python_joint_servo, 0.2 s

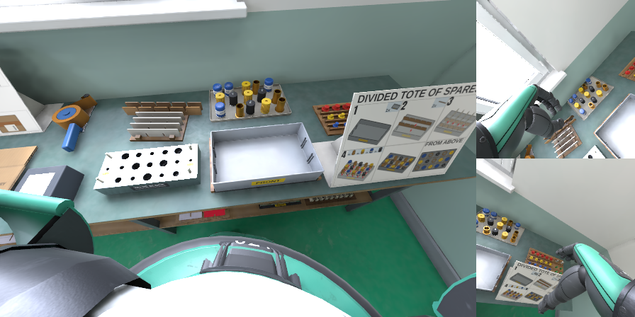R joints 10 124 31 102 117 -79 28, 418 -310 527, 0 0 -100, 100 0 0, 96, tips 15 -12 123, 21 106 124, 4 106 125, -13 107 122, -28 104 102. L joints 119 30 -55 82 73 -115 45, 483 139 574, 0 0 -100, -100 0 0, 13, tips 15 -32 125, 24 -61 126, 6 -60 125, -10 -40 67, -21 -39 59. Torso joints 281. Base. Head 8 53. Camera 109 10 521, 52 9 -85, 14 -99 -1
right.servo_j([0.175, 2.166, 0.548, 1.786, 2.039, -1.381, 0.486])
right.gripper.move(0.096)
right.move_thumb(0.015, -0.012, 0.123)
right.move_index(0.021, 0.106, 0.124)
right.move_middle(0.004, 0.106, 0.125)
right.move_ring(-0.013, 0.107, 0.122)
right.move_little(-0.028, 0.104, 0.102)
left.servo_j([2.070, 0.522, -0.966, 1.430, 1.277, -2.010, 0.779])
left.gripper.move(0.013)
left.move_thumb(0.015, -0.032, 0.125)
left.move_index(0.024, -0.061, 0.126)
left.move_middle(0.006, -0.060, 0.125)
left.move_ring(-0.010, -0.040, 0.067)
left.move_little(-0.021, -0.039, 0.059)
torso.move(0.281)
base.move(0.000, 0.000, 0.000)
head.move(0.144, 0.930)

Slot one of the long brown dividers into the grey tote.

right.servo_j([0.171, 2.169, 0.549, 1.784, 2.040, -1.379, 0.486])
left.servo_j([2.015, 0.546, -0.967, 1.414, 1.261, -1.951, 0.754])
left.move_middle(0.006, -0.061, 0.126)
left.move_little(-0.021, -0.039, 0.060)
